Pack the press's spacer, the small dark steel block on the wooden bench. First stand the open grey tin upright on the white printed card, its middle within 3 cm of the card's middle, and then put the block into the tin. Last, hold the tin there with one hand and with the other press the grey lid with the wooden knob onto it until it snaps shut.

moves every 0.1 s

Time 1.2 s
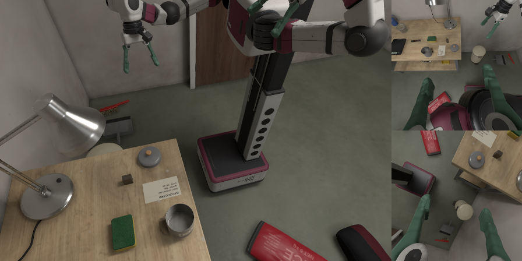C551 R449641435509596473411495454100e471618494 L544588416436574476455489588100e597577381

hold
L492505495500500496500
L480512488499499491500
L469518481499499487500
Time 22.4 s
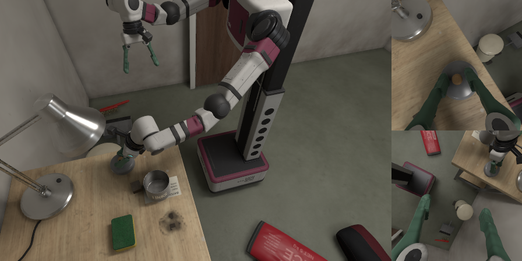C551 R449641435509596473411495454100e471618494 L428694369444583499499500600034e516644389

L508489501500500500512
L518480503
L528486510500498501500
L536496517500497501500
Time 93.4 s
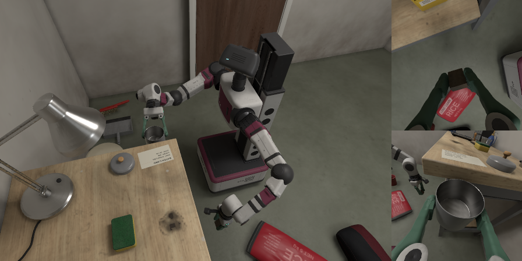C551 R454715413511539409401500488083e470737498 L526797345482598496479500598031e585713367

R501478501e500479500 L500478501e500481500
R500480500e500480500 L500480501e502486500
R500482500e501482500 L500483500e504491500
R500486501e501486500 L500486500e503492500
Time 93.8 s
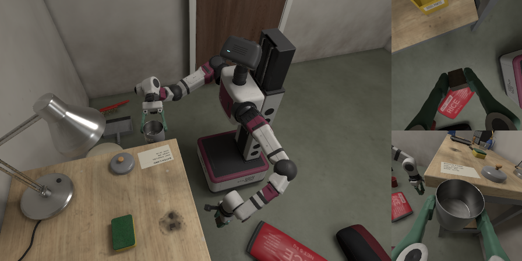C551 R454706413511539409401500488083e470728498 L526788345482598496479500598031e586707367

R500489501e500490500 L500488500e500491500
R500492501 L500491500e499492500
R500495500 L500495500
hold
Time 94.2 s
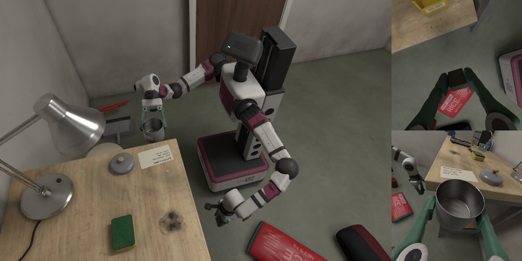C551 R454703413511539409401500488083e471725498 L527785345482598496479500598031e586704367

hold
hold
R501498501
R501494501e500495500 L500494500e499495500
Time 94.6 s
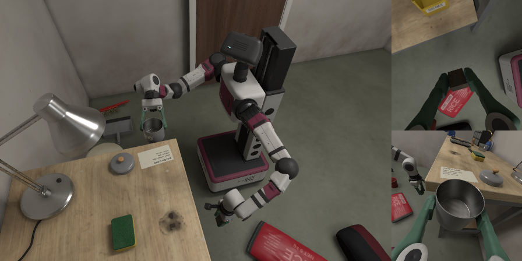C551 R454703413511539409401500489083e471725498 L526785345482598496479500598031e586704367

R500486501e500487500 L500486500e499487500
R500479501e499480500 L500479501e499478500
R500475501e499476500 L501474501e497470500
R500474501e499475500 L501473501e496467500
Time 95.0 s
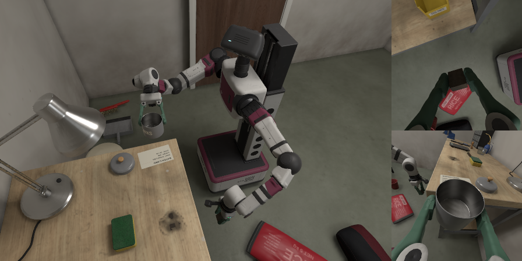C551 R454693413511539409401500488083e470716498 L526775345482598496479500598031e585694367

R500476501e500477500 L500476501e498475500
R501482501e501483500 L500482500e503490500
R501491500 L500490500e503500500
L500497500500500500500e501501500
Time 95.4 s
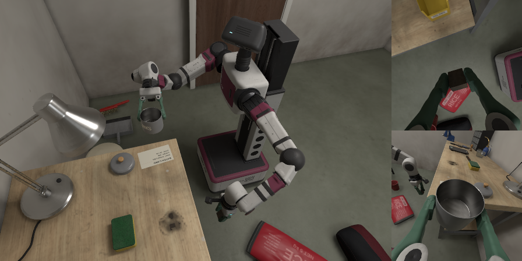C551 R454687413511539409401500488083e471709498 L527769345482598496479500598031e586688367

Le498500500
hold
hold
R502498487
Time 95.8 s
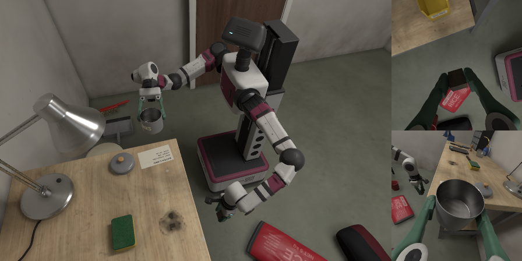C551 R454687412511539409401500489083e471709498 L526769345482598496479500598031e586688367

R504499472500501500500
R506500462501501501500
R506500458501501501500
R505502462
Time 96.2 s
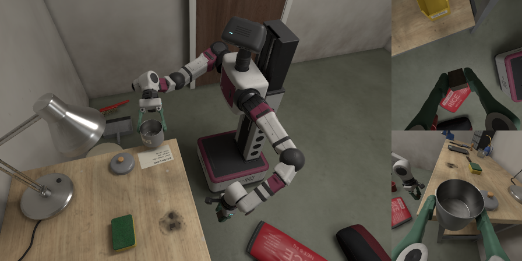C551 R457688395510541409401500489083e475700489 L527769345482598496479500598031e586688367

R504504469500502500500
R503506478
R502509486
R501509493
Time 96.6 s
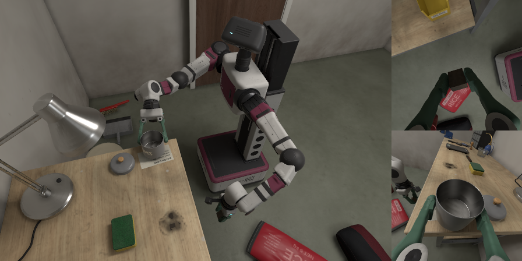C551 R458692386509541409400500490083e479695484 L526769345482598496479500598031e586688367

R500507497
R500503499
hold
hold
hold
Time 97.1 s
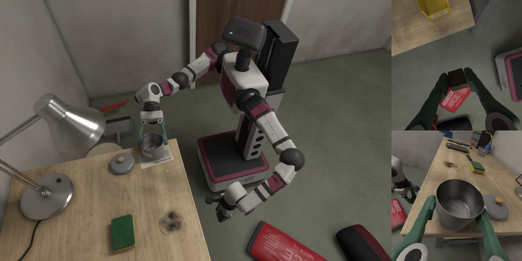C551 R458693385509541409400500491083e479695483 L526769345482598496479500598031e586688367

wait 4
R500499501500500501517
hold
hold
hold
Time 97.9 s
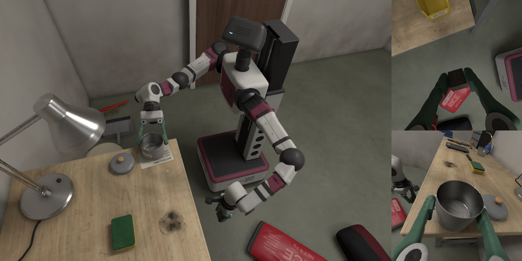C551 R458693385508541409400499491089e479695483 L526769345482598496479500598031e586688367

hold
hold
hold
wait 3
R499498515
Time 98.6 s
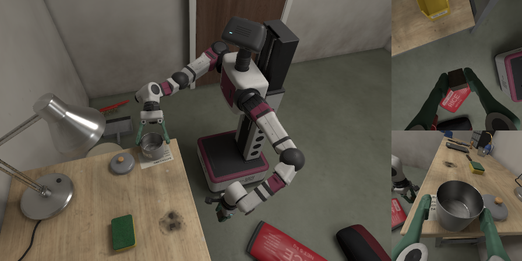C551 R458693385508541409400499491100e479695483 L527769345482598496479500598031e586688367

R498497530
R497497536500500499500
R497496535
R498496529500499499500
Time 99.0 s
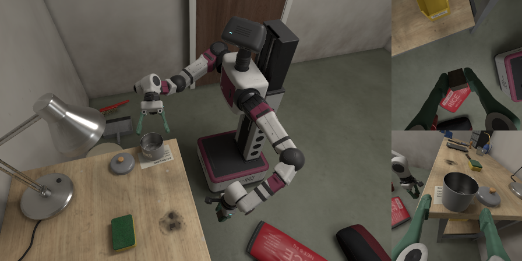C551 R456691399508540409400500491100e475706490 L526769345482598496479500598031e586688367

R499497522
R500498512
hold
hold
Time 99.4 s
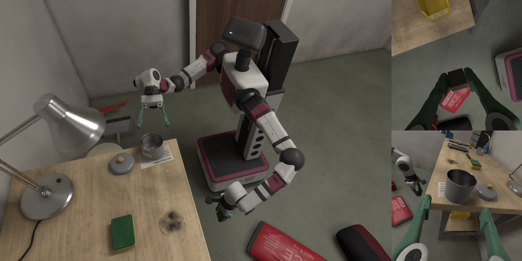C551 R456691405509540409400501490100e474709493 L526769345482598496479500598031e586688367

hold
hold
R500498501 L500497501
R500495501e500495500 L500494501e500496500
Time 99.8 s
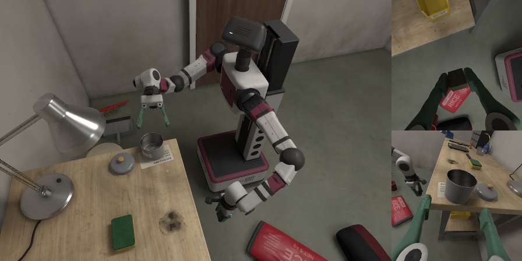C551 R456690405509541409400501490100e474708493 L526768345482598496479500598031e586687367

R500491501e500491500 L500491500e500495500
R500488501e500489500 L501488500e500490500
R500485501e500486500 L500485500e500485500
R500482501e500483500 L500482501e500482500
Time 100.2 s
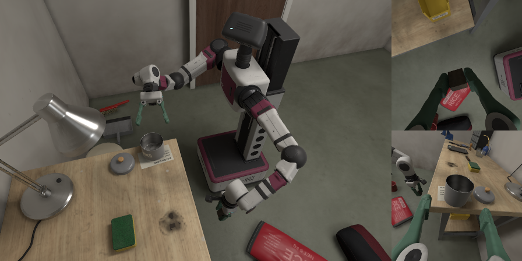C551 R456685405509541409400501490100e473703493 L526763345482598496479500598031e586683367

R500480500e500480500 L500479501e499479500
R500477500e500477500 L500476500e498473500
R501474501e499475500 L500473500e495465500
R500475501e499477500 L501475501e496469500
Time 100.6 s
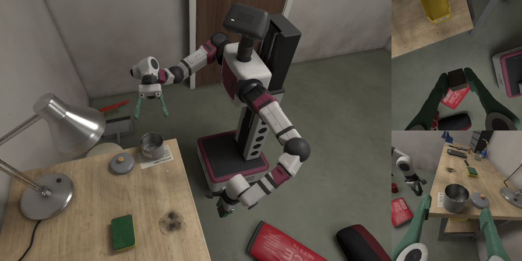C551 R456675405509541409400501490100e473693493 L526753345482598496479500598031e585670367

R500478501e500478500 L501477501e499477500
R500478500e500479500 L500478500e500478500
R500479500e500479500 L500479500e500479500
R500480500e500480500 L500479500e500480500
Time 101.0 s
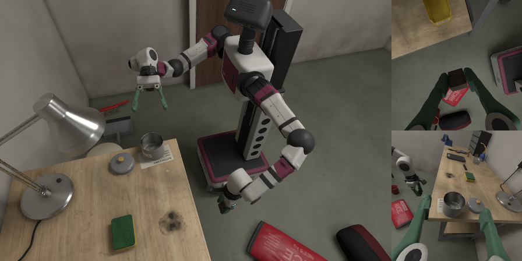C551 R456665405509541409400501490100e473683493 L527743345482598496479500598031e585660367

R500479501e500480500 L500478500e499479500
R500478501e500479500 L500478501e499477500
R500478501e500479500 L500478501e499476500
R501480500e500480500 L500479500e500480500
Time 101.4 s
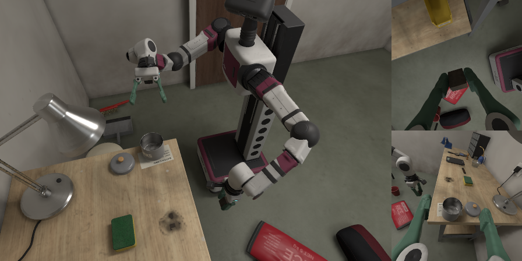C551 R456655405509541409400501490100e473674493 L526734345482598496479500598031e584650367

R501481500e500481500 L500480500e501484500
R500479500e500480500 L500479500e500480500
R500479501e500479500 L500479500e500480500
R500479501e500479500 L500478501e499477500
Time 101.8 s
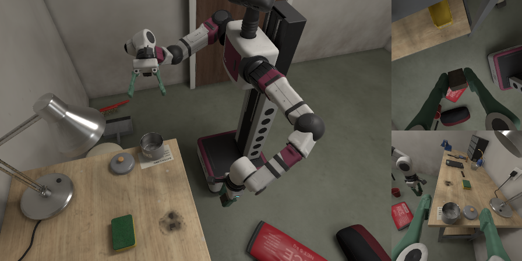C551 R456646405509541409400501490100e473664493 L526725345482598496479500598031e585642367

R500479501e500480500 L500479501e500479500
R500478501e500479500 L500478501e499477500
R500480500e500480500 L500479500e500480500
R500479500e500479500 L500478500e499478500
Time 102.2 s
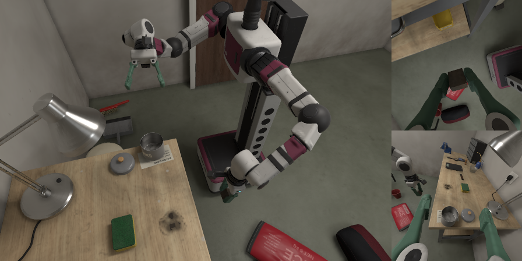C551 R456637405509541409400501490100e473655493 L526715345482598496479500598031e585632367

R500479501e500480500 L500479500e500480500
R500479501e500480500 L500479501e500479500
R500480501e500481500 L500479501e500481500
R500478501e500478500 L500477500e499477500
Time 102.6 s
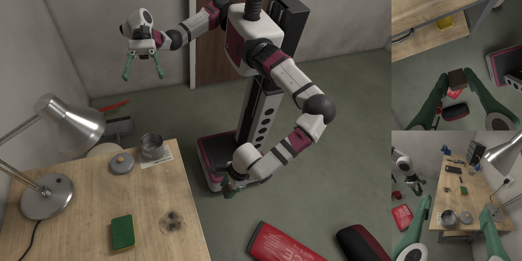C551 R456628405509541409400501490100e473646493 L526706345482598496479500598031e585623367

R501478500e500478500 L500477500e499476500
R500479500e500479500 L500479500e500479500
R500480501e500480500 L500480501e499480500
R500480501e500481500 L500480500e500480500
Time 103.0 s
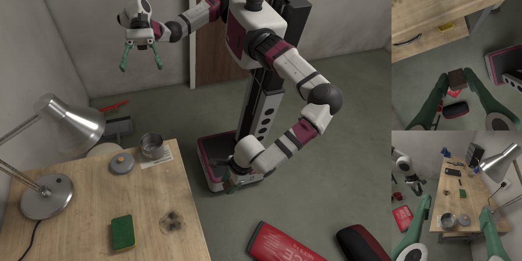C551 R456618405509541409400501490100e473636493 L526696345482598496479500598031e584613367

R500481501e500481500 L500480500e501482500
R500481501e500481500 L500480501e501482500
R501479500e500479500 L500479501e499478500
R501480500e500480500 L500479501e500480500
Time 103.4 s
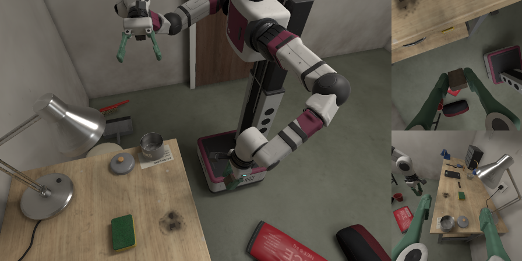C551 R456609405509541409400501490100e473627493 L526688345482598496479500598031e584604367

R500479501e500479500 L500478500e500479500
R500478501e500479500 L500478500e500479500
R500480501e500480500 L500480501e502484500
R500484501e501483500 L500483501e504492500
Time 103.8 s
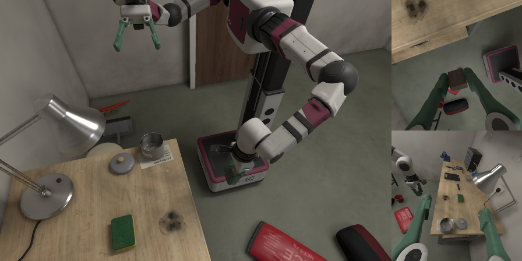C551 R456600405509541409400501490100e473618493 L526678345482598496479500598031e585596367

R500487500e501487500 L501487500e504494500
R500490500e500490500 L500490500e501493500
R500494501 L499493500e500495500
R500497501
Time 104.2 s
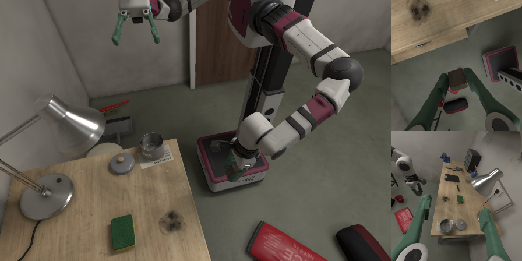C551 R456596405509541409400501490100e474614493 L526674345482598496479500598031e586594367

hold
hold
hold
L484495503499498503500
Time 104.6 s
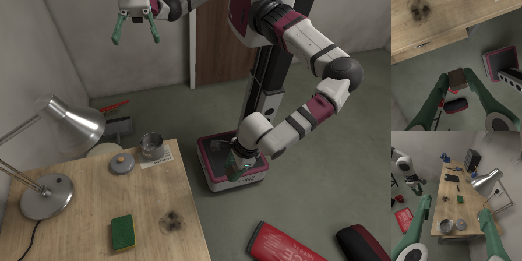C551 R456596405509541409400501490100e474614493 L526674345481598496479500598031e586594367

L465492506498496506500
L454491509498495507500
L449492512498495507500
L449494515499495506500
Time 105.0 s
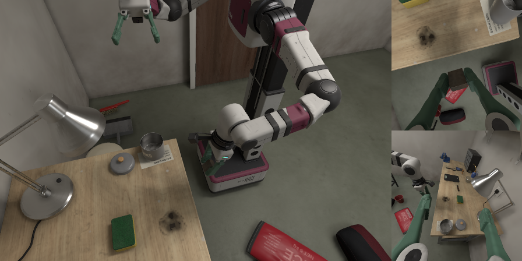C551 R456596405509541409400501490100e474614493 L505671349472596492471500596031e580609365

L450496518499494503500
L452497522500494500500
L453498525501494498500
L456500528501493495500
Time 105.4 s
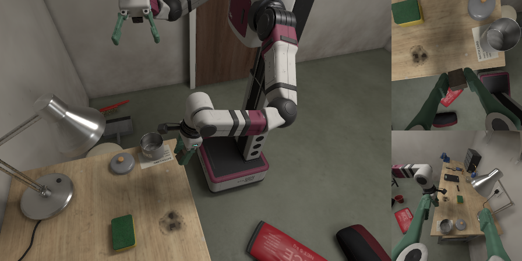C551 R456596405509541409400501490100e474614493 L484671359475596490462500593031e559628368

L458503531502493493500
L460505534504494491500
L464506536506495488500
L469506535506495488500
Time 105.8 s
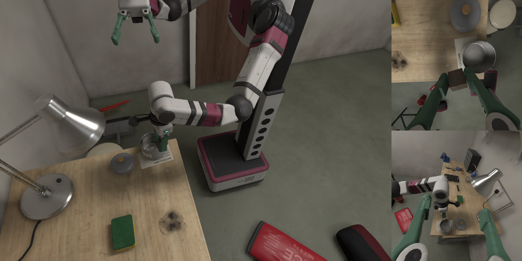C551 R456596405509541409400501490100e474614493 L466674374492600496454500589031e531636380

L474506532506495489500
L481505526505497490500
L488504519504498493500
R501499500 L494501510502499497500
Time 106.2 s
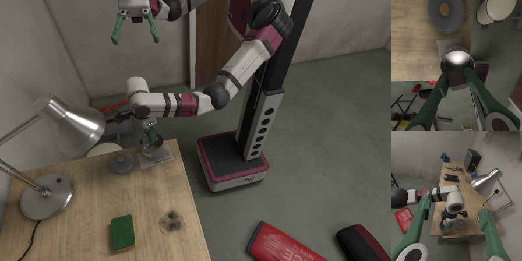C551 R456596405509541409400501490100e474614493 L458676384506600503449500586031e514633390

hold
hold
hold
hold
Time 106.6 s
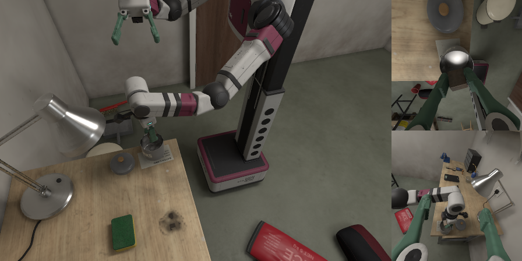C551 R456596405509541409400501490100e474614493 L458676384505600503450500586031e514633391

hold
L500513501500499500500
L500527501
L500531501
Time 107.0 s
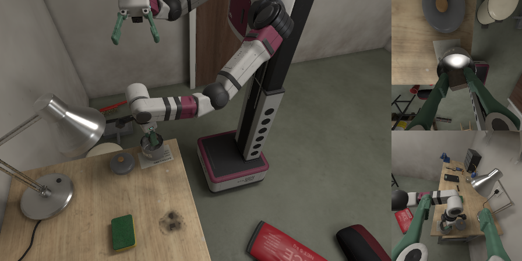C551 R456596405509541409400501490100e474614493 L458684384506600503449500586031e514635392

L499529501
L500524500
L501518500
L500512501
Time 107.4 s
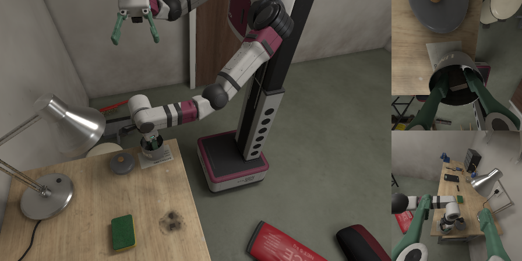C551 R456596405509541409400501490100e474614493 L458695384506600503449500586031e514637394

L500507501
L500503500
hold
hold
hold
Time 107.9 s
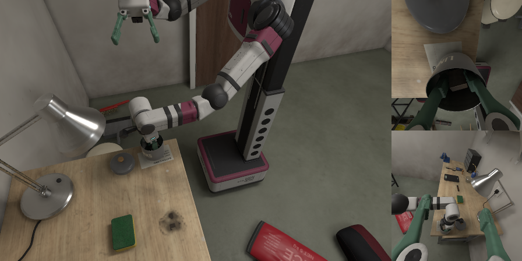C551 R456596405509541409400501490100e474614493 L458696384505600503449500586031e514638395

L500500501
L500501501
hold
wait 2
L501500500501500500510
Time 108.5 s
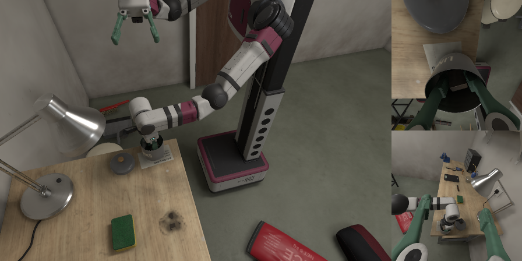C551 R456596405509541409400501490100e474614493 L458697384505600503449500586031e514638395

L501500500501500500505
L500499500
hold
hold
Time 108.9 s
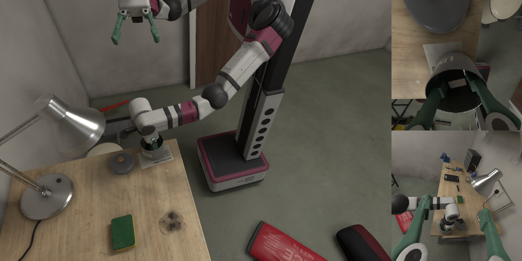C551 R456596405509541409400501490100e474614493 L458697384505600504449499586036e514637395

hold
hold
hold
L500489500
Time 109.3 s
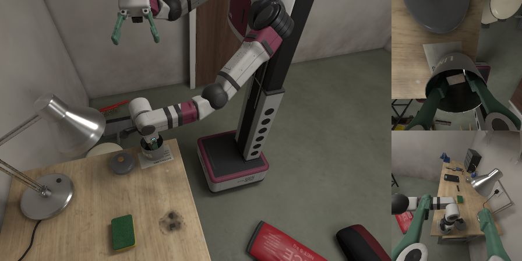C551 R456596405509541409400501490100e474614493 L458696384506600504449500586036e514637395

L500478500
L501471500
L501468501
L500471501
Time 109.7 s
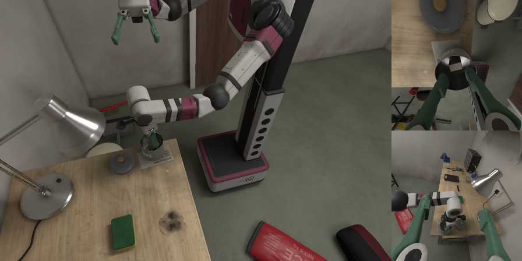C551 R456596405509540409400501490100e474614493 L458683384505600504449499586036e514636392

L500478500
L500489500
L500496500
hold
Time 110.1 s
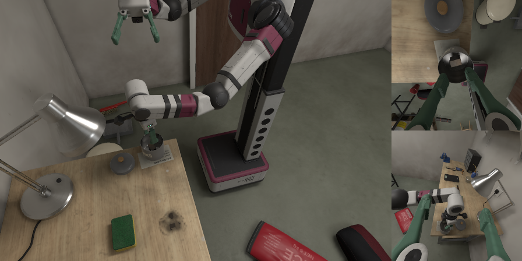C551 R456596405509541409400501490100e474614493 L458679384505600504449500586036e514633391

hold
L492486498498501504500
L484471495497502507500
L480462493496502509500
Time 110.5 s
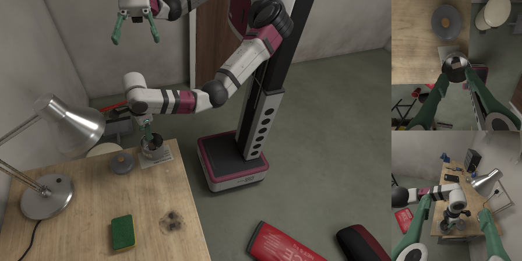C551 R456596405509541409400501490100e474614493 L453670383498600501450499587036e513631390

L479457493495502511500
L480454493495502511500
L481453494496503511500
L483452495496503511500
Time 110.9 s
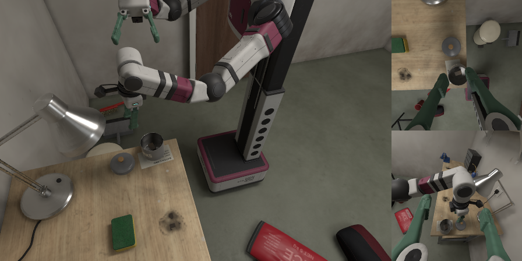C551 R456596405509540409400501490100e474614493 L444649380481598494454497589036e510622387

L485451496495503511500
L486451497495503510500
L488451497495502511500
L491450498495502511500
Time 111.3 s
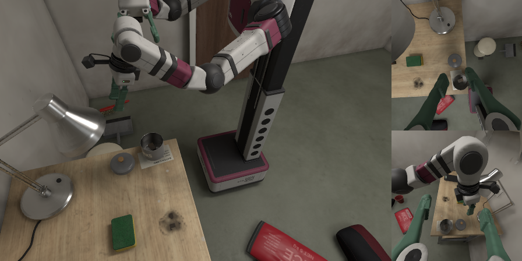C551 R456596405509540409400501490100e474614493 L439627378465593487458497591036e507612386

L493449499495503511500
L494449500495503511500
L496450501495503511500
L499454502495502510500
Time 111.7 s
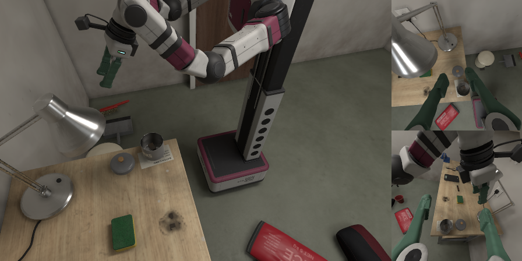C551 R456596405509540409400501490100e474614493 L436605378449584482463497593036e507602384

L500458502496502509500
L501466501497502507500
L501476501497501505500
L500487501498500503500
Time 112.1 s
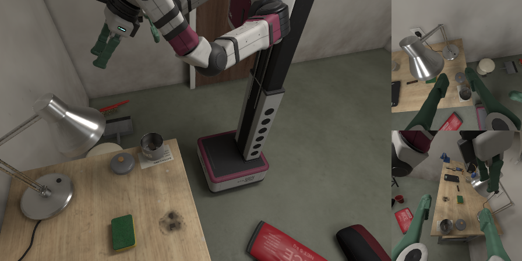C551 R456596405509540409400501490100e474614493 L437591379441578479465499594036e507595384

R500500500
hold
hold
hold
hold
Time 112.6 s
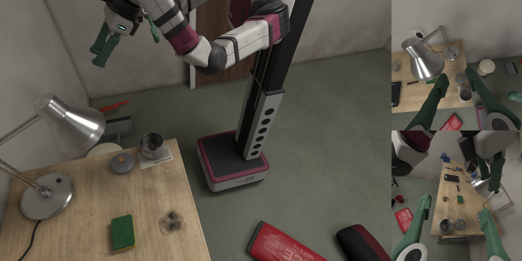C551 R456596405509541409400501490100e474614493 L437591379441578479465499594036e507594384

L501501500
R500503500e500503500 L500503500e501504499
R500507500e500507500 L500506500e500507500
R500511500e500511500 L500510500e500511500
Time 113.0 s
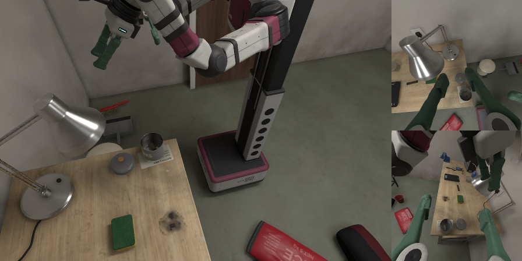C551 R456598405509541409400501490100e474615493 L437593379441578479465499594036e507596383

R500513500e500514500 L500514500e500514500
R500517500e500517500 L500517500e500517500
R500520500e500520500 L500520501e500520500
R500522500e501522500 L500522501e501522499
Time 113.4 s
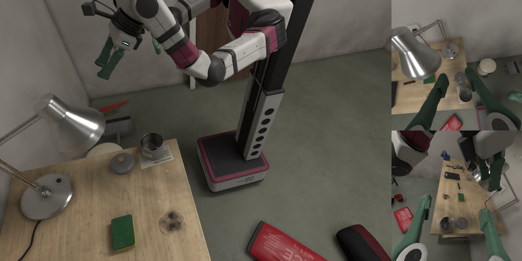C551 R456606405509541409400501490100e474623493 L437602379441578479465499594036e507604383

R500521501e501521500 L500521500e501521499
R500520501e500520500 L500520500e501520499
R500519500e500519500 L500519500e501519499
R501517500e500517500 L500517500e500518500
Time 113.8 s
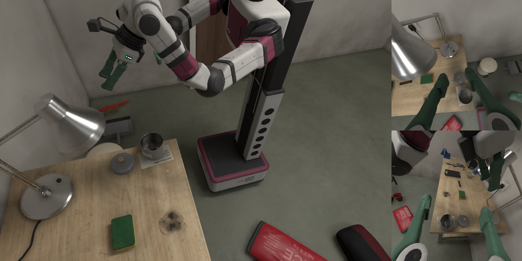C551 R456615405509540409400501490100e474632493 L437611379441578479465499594036e507613383

R501518500e500518500 L501518501e500518500
R500517500e500518500 L501517501e500518500
R500518500e500518500 L500518500e500519500
R500519501e500519500 L500519500e500519500
